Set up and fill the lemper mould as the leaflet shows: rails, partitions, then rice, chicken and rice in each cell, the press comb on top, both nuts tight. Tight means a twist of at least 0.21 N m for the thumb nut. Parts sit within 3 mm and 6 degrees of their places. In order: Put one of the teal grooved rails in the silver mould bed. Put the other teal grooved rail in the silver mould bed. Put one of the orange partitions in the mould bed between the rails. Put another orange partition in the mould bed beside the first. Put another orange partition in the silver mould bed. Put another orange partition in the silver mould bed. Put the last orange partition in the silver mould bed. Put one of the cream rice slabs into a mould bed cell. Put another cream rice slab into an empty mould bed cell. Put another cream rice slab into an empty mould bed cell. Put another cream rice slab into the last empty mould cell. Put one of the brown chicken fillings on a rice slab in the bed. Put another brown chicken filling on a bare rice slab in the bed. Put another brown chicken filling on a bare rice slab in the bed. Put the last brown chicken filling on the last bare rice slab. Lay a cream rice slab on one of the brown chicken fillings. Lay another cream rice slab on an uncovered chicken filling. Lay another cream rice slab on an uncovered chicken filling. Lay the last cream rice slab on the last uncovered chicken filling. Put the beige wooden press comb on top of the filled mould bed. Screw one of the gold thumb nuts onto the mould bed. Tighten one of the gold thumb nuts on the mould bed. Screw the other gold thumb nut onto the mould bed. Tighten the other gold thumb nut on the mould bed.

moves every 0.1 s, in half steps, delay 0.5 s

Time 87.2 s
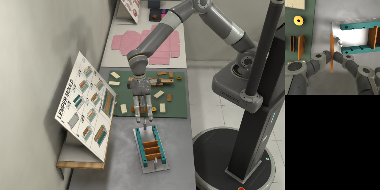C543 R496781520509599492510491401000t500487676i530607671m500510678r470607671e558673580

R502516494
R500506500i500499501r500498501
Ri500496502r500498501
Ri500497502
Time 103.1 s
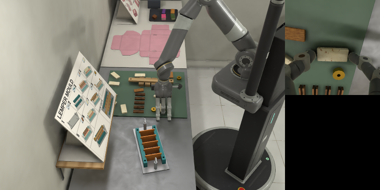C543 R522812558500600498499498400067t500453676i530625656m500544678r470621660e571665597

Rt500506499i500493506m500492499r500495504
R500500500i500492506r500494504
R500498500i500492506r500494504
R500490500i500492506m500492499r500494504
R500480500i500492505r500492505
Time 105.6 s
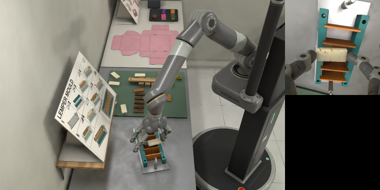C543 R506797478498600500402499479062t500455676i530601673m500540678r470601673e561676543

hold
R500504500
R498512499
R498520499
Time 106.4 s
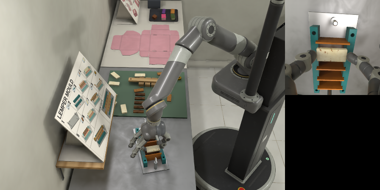C543 R505798474498600499402498480062t500455676i530601673m500540678r470601673e560679540

R500500500499500502500
hold
hold
Rt500503500m500497500
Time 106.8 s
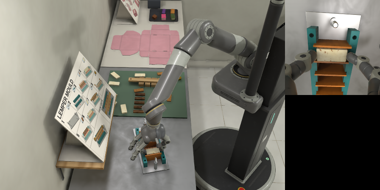C543 R505802474498600500402498480062t500455676i530601673m500540678r470601673e559681540

Rt500499500m500499500
Rt500498500m500501500
Rt500497500m500503500
Rt500496500m500504500
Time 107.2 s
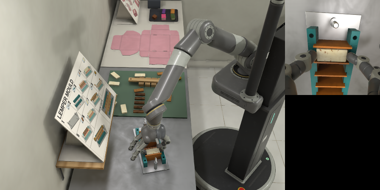C543 R505802474497600499402497480062t500455676i530601673m500540678r470601673e559680540

Rt500493500i500507496m500508500r500507496
Rt500493500i500515491m500506500r500514491
Rt500493500i500516489r500516490
Rt500499500i500514490r500514491
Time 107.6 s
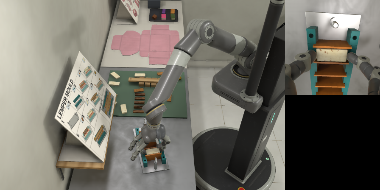C543 R505802474497600499402497480065t500454676i530601673m500542678r470601673e559680540

Rt500501500i500510492r500510492
R500498500i500507494r500507494
R500496500t500502500
R500492500i500502498
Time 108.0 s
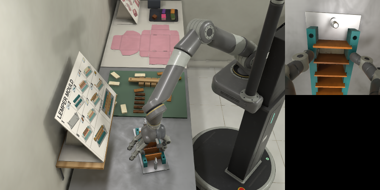C543 R505803474497600499402497480078t500447676i530614666m500548678r470613666e559680540

R500486500i500504496
R499480502
R501476502
R504470516i500505496
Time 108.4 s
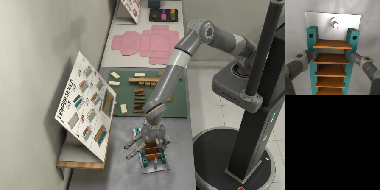C543 R505802474497600499402497480078t500448676i530622660m500549678r470623658e559680540

R505464539501498498500
R506462571501494498500i500503497
R509466598500490500500
R514472617500486500500
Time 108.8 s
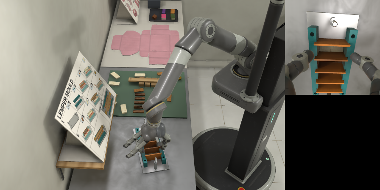C543 R505798474497600499402497480077t500448676i530622660m500549678r470624657e561678541

R514478623501482498500
R513486625501478498500
R513492627501476498500
R515494627501476498500
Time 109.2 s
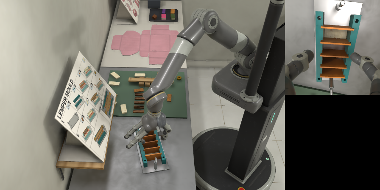C543 R507791489497600499403497476077t500449676i530625656m500549678r470624657e565669551

R515496627501476498500
R513500627502476499500
R513504627502476499500
R513510625501476498500
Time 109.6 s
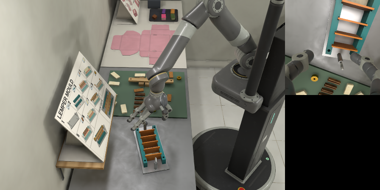C543 R510787516497600498408497460077t500449676i530625656m500549678r470624657e573659567

R513514625500478500500
R513520625500480500500e518500559
R514528623502482499500e512508560
R511534612502486499500e504512551
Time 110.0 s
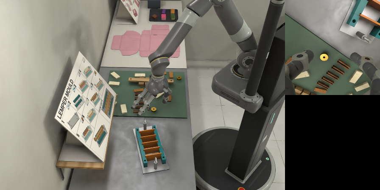C543 R514788547498600498419497442077t500449676i530625656m500549678r470624657e581654581

R510538588500490500500
R507538560500494500500
R504534537
R502524515
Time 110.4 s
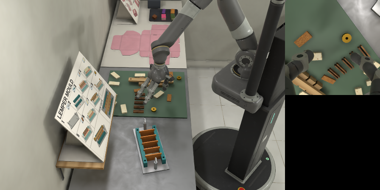C543 R516792571498600498428497431077t500449676i530625656m500549678r470624657e585654594

R501510504
hold
hold
hold
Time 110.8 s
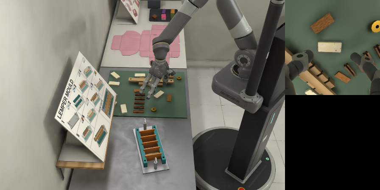C543 R518800586498600497432497427077t500449676i530625656m500549678r470624657e584657602

R502516501
R501532502
R502538501
R500536500502500501500
R502530501
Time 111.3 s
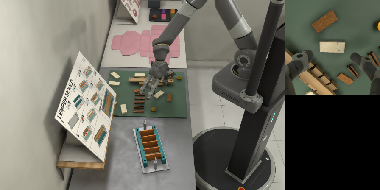C543 R518801586498600498431497427077t500449676i530625656m500549678r470624657e583658602

R500520500
R500510500
hold
hold
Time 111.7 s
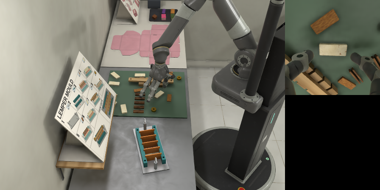C543 R518808587498600498431497427077t500449676i530625656m500549678r470624657e578662603

Rt500509500m500492500
Rt500502500i500499501m500497499
Rt500505500i500494505m500492499r500495504
Rt500506500i500493506m500492499r500493506
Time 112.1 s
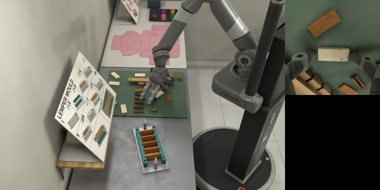C543 R518812587498600498431498427077t500449676i530625656m500549678r470624657e576663603

Ri500493506r500492506
Rt500507499i500492506m500494499r500492506
Rt500507499i500492506m500494499r500492506
Ri500492506r500492505
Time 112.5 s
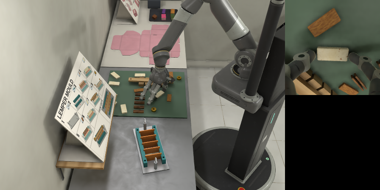C543 R518812587498600499431498427069t500452676i530624658m500544678r470623658e576663603

Ri500492505m500493499r500492505
R500498500i500492505r500492505
R500490500r500493504
R502480501i500494503r500494504
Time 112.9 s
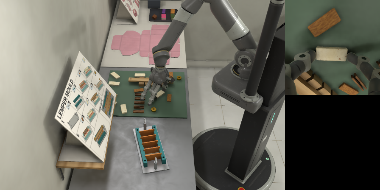C543 R518812587498600499431498427063t500454676i530613666m500540677r470613666e576663603

R502466494
R499448483
R493436460500504500500i500498501
R489432430500508500500
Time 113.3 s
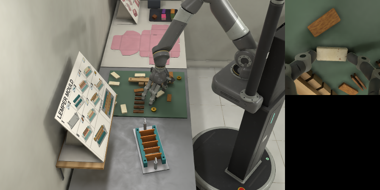C543 R518811587498600499431498427062t500455676i530605671m500540678r470604671e577662603

R486438404501514498500
R486448392499518498500
R484462385498520499500
R484472383500522500500
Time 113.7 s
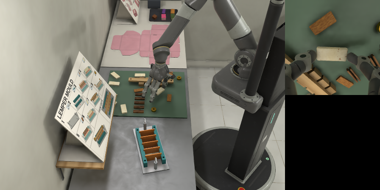C543 R517800583498600499431497428062t500455676i530601673m500540678r470601674e583657599

R484482378500524500500
R482490378498526499500
R483496380498526499500
R483502380500524500500
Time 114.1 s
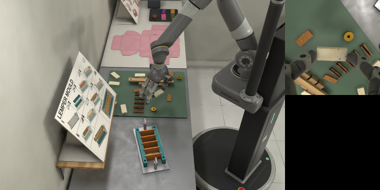C543 R514789560498600499422498438062t500455676i530600674m500540678r470601674e584653588

R484506378499524502500
R484510378499524502500
R484514378499522502500
R483520380499520502500
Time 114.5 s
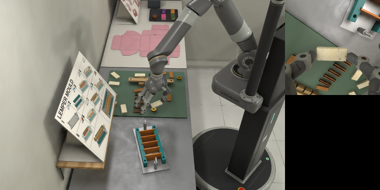C543 R510786530498600499410498456062t500455676i530600674m500540678r470601674e577656576

R486526392498516501500
R489530411498510501500
R491530437499506502500
R496528465499502502500
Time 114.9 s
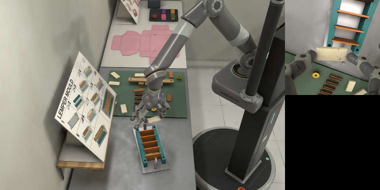C543 R506788506498600500404498472062t500455676i530600674m500540678r470601674e569664561

R498520485
hold
hold
hold
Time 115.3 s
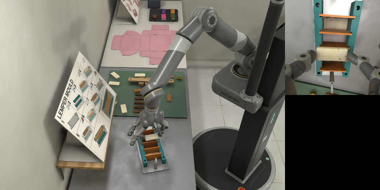C543 R504794486498600500402498481062t500455676i530600674m500540678r470601674e562673547

hold
R498508499
R498518499
R498526499
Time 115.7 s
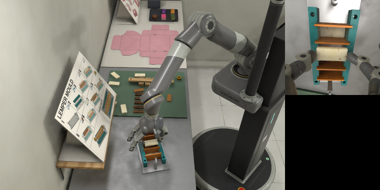C543 R504797484498600500402498481062t500455676i530600674m500540678r470601674e561675546

R500526500
hold
R501504502
hold
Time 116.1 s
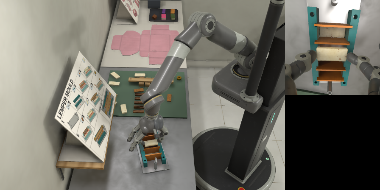C543 R503800484498600500402498480062t500455676i530600674m500540678r470601674e560676545

hold
Rt500504500m500494500
R500500500t500501500m500498500
Rt500499500m500501500
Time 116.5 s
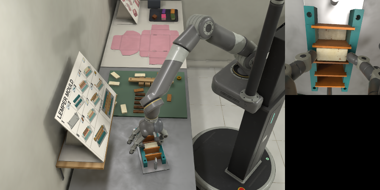C543 R503803484498600500402498480062t500455676i530600674m500540678r470601674e559678545

Rt500498500m500502500
Rt500496500m500503500
Rt500495500m500504500
Rt500493500i500512493m500506500r500512493
Rt500493500i500516490m500505500r500516490
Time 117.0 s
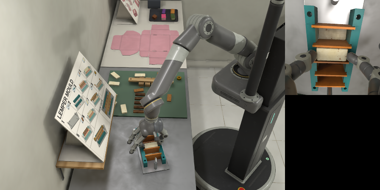C543 R503803484498600500402498481062t500455676i530600674m500541678r470601674e559678545

Rt500494500i500516490m500504500r500519487
R500500500t500499500i500513490r500511491
Rt500501500i500510492r500509493
R500498500r500505495
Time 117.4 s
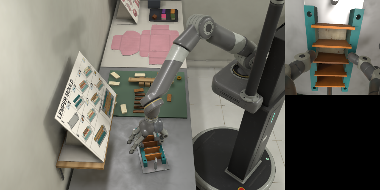C543 R503803484498600500402498481069t500452676i530600674m500544678r470601674e559678545

R500494500r500504496
R500488500i500502498r500502498
R500484500
R500478500t500501500
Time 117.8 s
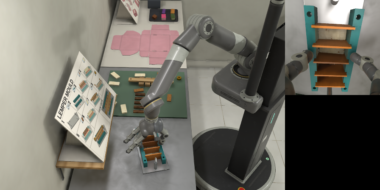C543 R503803484498600500402498481079t500447676i530619662m500549678r470619662e559678545

R501472504
R501458517e512476524
R504450537500498500500
R505466574500490500500
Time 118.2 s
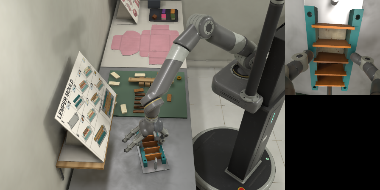C543 R503801484498600500402498481078t500448676i530624657m500549678r470624657e560677545

R508488607501482498500
R503498624501476498500
R496500626500472500500
R488500626500468500500
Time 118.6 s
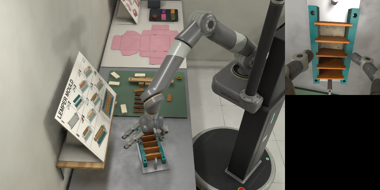C543 R503793486497600500402497480077t500448676i530624657m500549678r470624657e563671550

R476500624501464498500
R457500619501462498500
R443502610501460498500
R423504598501460498500
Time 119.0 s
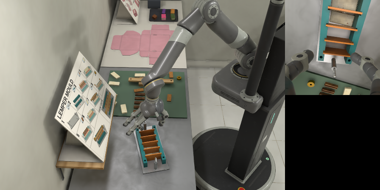C543 R504791510497600499406497466077t500448676i530624657m500549678r470624657e568664565

R410510586500462500500
R403530569502466501500
R400546556502468501500
R395542546502470501500
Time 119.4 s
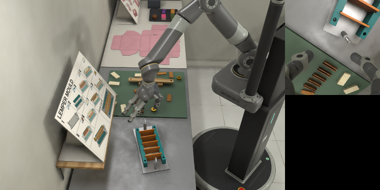C543 R497791536497600498419497441077t500448676i530624657m500549678r470624657e567664581

R390526543501474502500
R400510535499482502500
R417504526499488502500
R444506515
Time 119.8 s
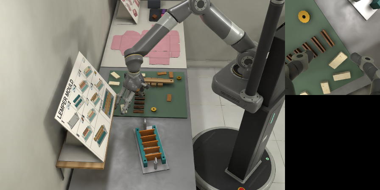C543 R478795554499600498439498421077t500448676i530624657m500549678r470624657e555679589

R469510507501498502500
R487506502
R498502501501500502500
hold
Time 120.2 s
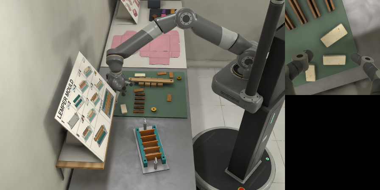C543 R455800563500600497454498411077t500448676i530624657m500549678r470624657e544698587

hold
R500514500
R499532502
R499538502
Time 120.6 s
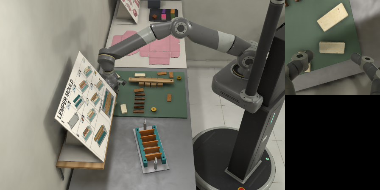C543 R449801565500600497456498410077t500448676i530624657m500549678r470624657e542702586

R500536500
R502528499
R500520500
R500510500
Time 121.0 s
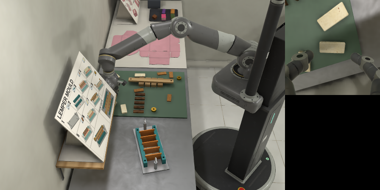C543 R449805565499600498456498410077t500448676i530624657m500549678r470624657e541704586

hold
hold
Rt500504500m500496500
Rt500506500m500495500
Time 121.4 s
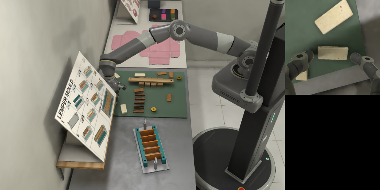C543 R449811565499600498456498410077t500448676i530624657m500549678r470624657e540707586

Rt500504500i500498502m500495500r500498502
Rt500506500i500495505m500492499r500494505
Rt500506500i500493506m500492499r500493506
Rt500507499i500492506r500492506
Rt500507500i500492506m500494500r500492506
